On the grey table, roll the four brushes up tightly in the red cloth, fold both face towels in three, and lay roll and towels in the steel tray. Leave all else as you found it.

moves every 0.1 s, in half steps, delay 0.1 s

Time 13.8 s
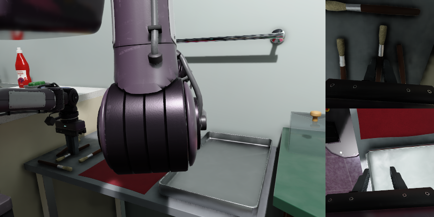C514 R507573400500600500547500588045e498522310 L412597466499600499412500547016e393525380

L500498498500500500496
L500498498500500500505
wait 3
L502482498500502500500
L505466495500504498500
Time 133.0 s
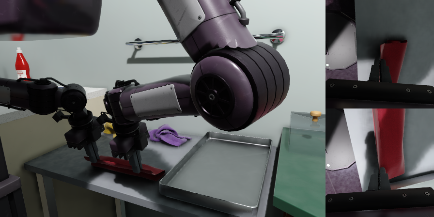C514 R480587408511597521546476586002e524514324 L445587427511597521546476586002e352514405

hold
R496504493498500500500 L496502493e502502491
R493508487496500501500 L493506487498500500500e501502487
R493508485496500501500 L493510485497500503500
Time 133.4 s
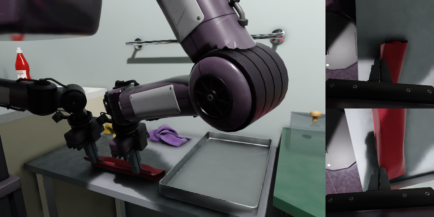C514 R480587408511597520546477586002e523514324 L444587426511597520546477586002e352514404

R493508487496500501500 L495510489497500503500
R496510491 L496510491
R496510491498500502500 L496510491498500500500
R496510491497500503500e479504488 L496510493496500501500
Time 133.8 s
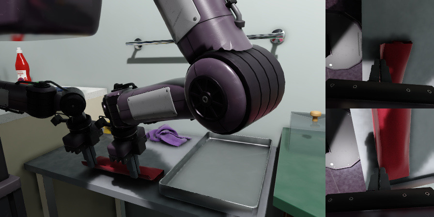C514 R479590405510598518546479586002e522515323 L443590424509598518546479586002e352515402

R496510493e480504492 L496510493
R497510495498500500500 L496510493498500502500
R497510495498500500500 L497510497498500502500
R500506498 L500506498
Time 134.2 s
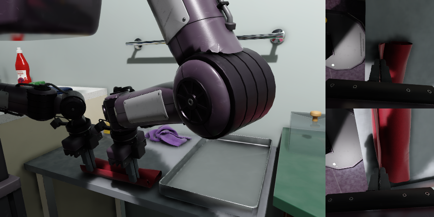C514 R478592404509598516546482587002e518515321 L443592423508598516546482587002e352515399

R500502498
hold
hold
hold
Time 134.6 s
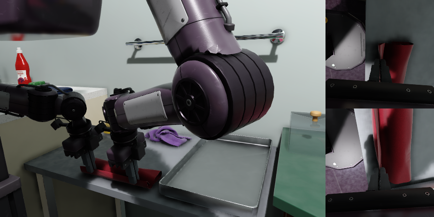C514 R478593404509598515546482587002e518516321 L443593422508598516546482587002e353515399

R500504498498500502500 L500504498498500500500
R500508498497500503500 L499508496496500501500
R497508495497500503500 L497508495494500501500
R499506494497500503510 L496506493494500501510
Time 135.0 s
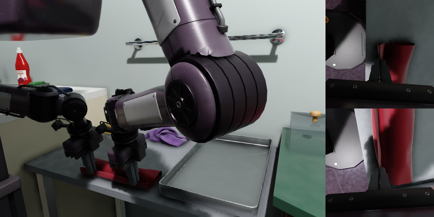C514 R478594404507599514546484587002e515516320 L443594422507599514546484587002e353516397

R498502492495500503500 L496504493497500503500
R496500491496500501526 L496500493497500503526
R494498491498500500500 L496498493
R496498493498500500500 L496498491
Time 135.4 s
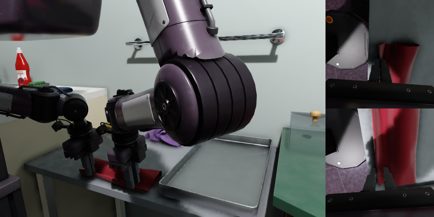C514 R477595402506599511546488588023e512516318 L442594421506599510546488588003e355516393

R496498493 L494498493
R496498493 L496498493498500500500
R496498493498500500500 L496498493
R497496495 L497496495498500502500
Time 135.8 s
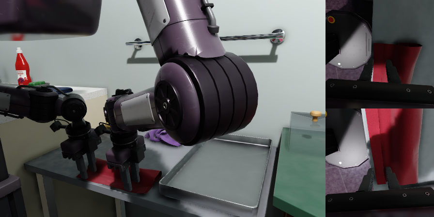C514 R477594401505599510547489588028e512516318 L441594420506599510547489588028e354516392

R497492495498500502500 L497492497498500502500
R499488496497500503500 L499488496496500501500
R499482496497500503500 L497482497496500501500
R498476498496500501522 L497476497497500503522
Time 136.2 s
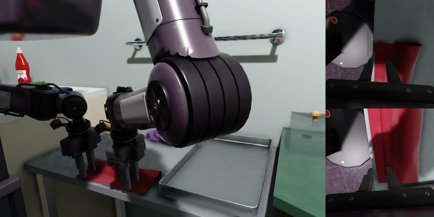C514 R477592400504600507547492588028e510516316 L441592419504600507547492588028e354516391

R498472502494500501500 L497470505497500503500
R500468510495500503500 L495466513495500503500
R499468513495500503500 L490468519495500503500
R495470515495500503500 L486470521495500503500
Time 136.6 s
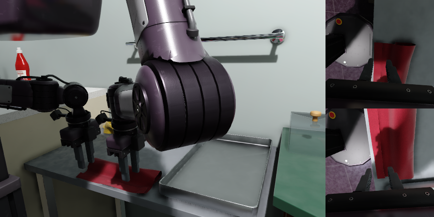C514 R476586402502600504547496588043e506517316 L440586421502600504547496588029e355516387

R496476519497500503500 L485474524495500503500
R494486520497500503520 L484476528495500503500
R493494522496500501500 L482482531
R493498524 L481484533
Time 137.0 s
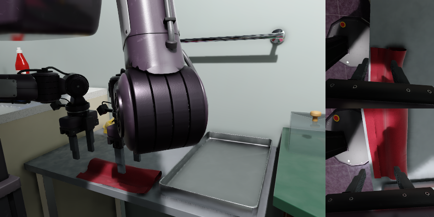C514 R475582406500600500547500588070e500519318 L437580427500600500547500588050e360516379

R490498527 L479486537
R486500528 L478486540
R484498532 L476488542
R485498534 L473490547
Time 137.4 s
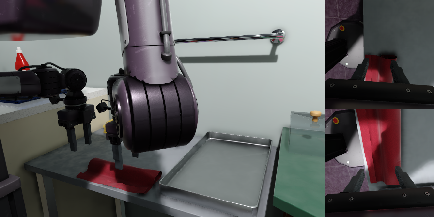C514 R473582411500600499547501588070e498522325 L433578434500600499547501588050e365517374

R481498537 L470492552
R478500540 L469492554
R476500542 L467494556
R478498540 L469496554
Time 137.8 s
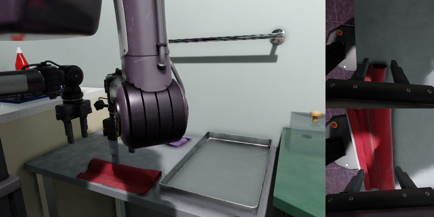C514 R469582421500600499547501588070e496524334 L425576447500600499547501588050e374519372

R487498523 L481496533
R495498507 L494498510
hold
hold
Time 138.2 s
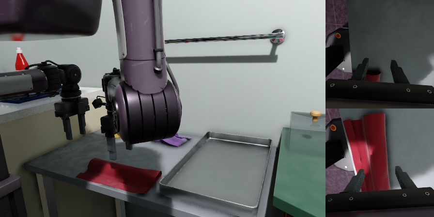C514 R466582426500600499547501588070e494525340 L422576453500600499547500588050e379521374

hold
hold
hold
R502502498
hold
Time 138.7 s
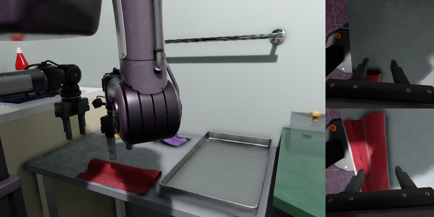C514 R466582426500600500547500588070e494525340 L422576453500600500547500588050e379521374

hold
hold
R500516500
R500534500502498500500
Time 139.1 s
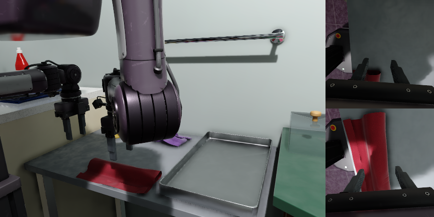C514 R466582426500600500547500588070e494525340 L422576453500600500547500588050e379521374

R500540498
R500536498502498500500
R500528498
R500524498
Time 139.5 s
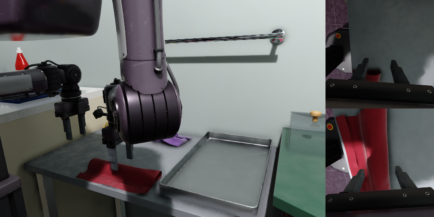C514 R466591426500600501546499589070e494525340 L422576453500600500547500588050e379521374

R500522498
R500520500
R500516498
R500512498
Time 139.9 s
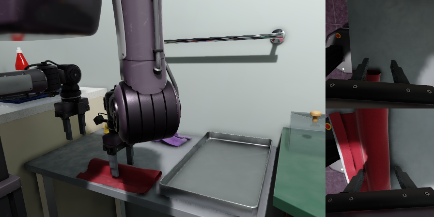C514 R466596426500600501546499589070e494525341 L422576453500600500547500588050e379521374

hold
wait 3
R502500498500500500497
hold
hold
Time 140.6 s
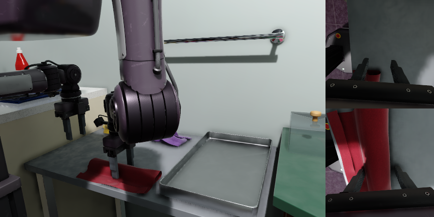C514 R466597426500600501546499589070e494525341 L422576453500600500547500588050e379521374

hold
R500498500500498500497
hold
R500500498500500500497
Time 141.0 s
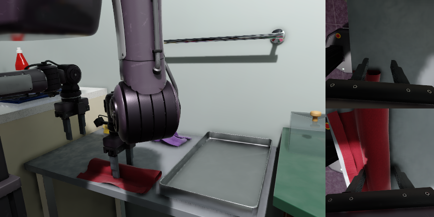C514 R466597426500600501545499589064e494525341 L422576453500600500547500588050e379521374

R500500498
R500500498500500500497
hold
R500498498500500500497
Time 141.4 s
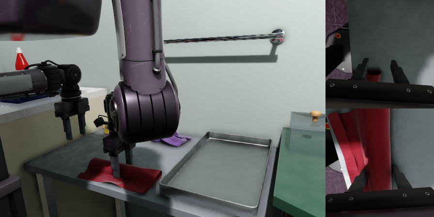C514 R466597426500600500545500589058e494525341 L422576453500600500547500588050e379521374

hold
R500498498500500500497
hold
R500500500500500500497
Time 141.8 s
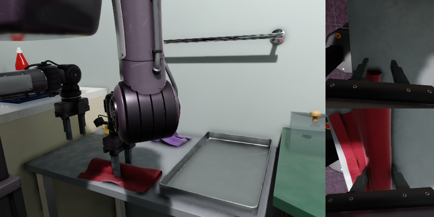C514 R466597426500600500545500589052e494525341 L422576453500600500547500588050e379521374

hold
R502498498500500500497
R502498498
R500500498500500500497
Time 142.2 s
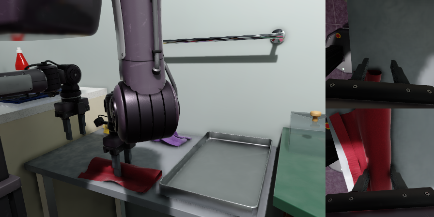C514 R466597426500600500545500589046e494525341 L422576453500600500547500588050e379521374

R500500498
R500500498502500500497
hold
R500498498500500500497
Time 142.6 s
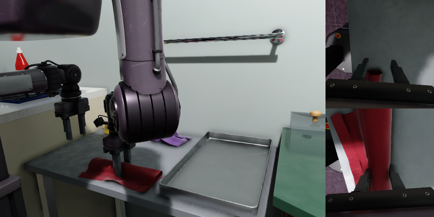C514 R466597426500600501545499589040e494525341 L422576453500600500547500588050e379521374

hold
R500500498500500500497
R502500498
R502500498500500500497
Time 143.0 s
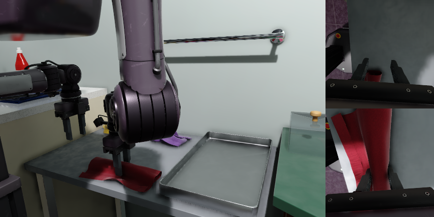C514 R466597426500600500545500589035e494525341 L422576453500600500547500588050e379521374

hold
R500500498500500500497
hold
hold
